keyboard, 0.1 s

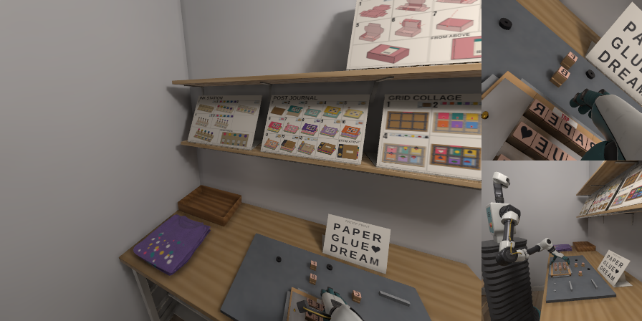R 276 688 298, -1 100 0, 40 1 91, 96, tips 15 -30 113, 21 123 113, 4 124 113, -13 125 110, -29 121 89. Base. Camera 757, 0 37 93, 100 0 0

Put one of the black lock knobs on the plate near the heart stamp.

> r8
